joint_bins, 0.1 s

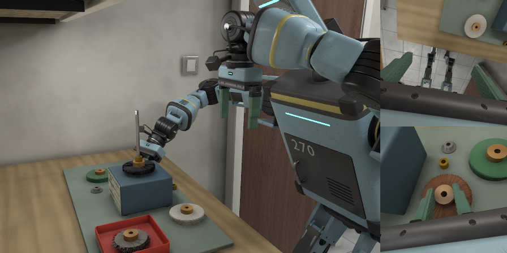R joints 121 79 -116 109 -116 22 24, 562 -392 47, 72 28 -64, 37 -93 1, 32. L joints 144 19 -84 92 118 -103 78, 432 49 325, 0 0 -100, 0 -100 0, 110. Torso joints 417. Base. Camera 876 700 507, -43 -87 -25, -90 44 1

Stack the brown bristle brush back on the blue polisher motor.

130 129 129 129 132 131 125 54 128 128 128 128 128 128 128 255 128 128 128 128
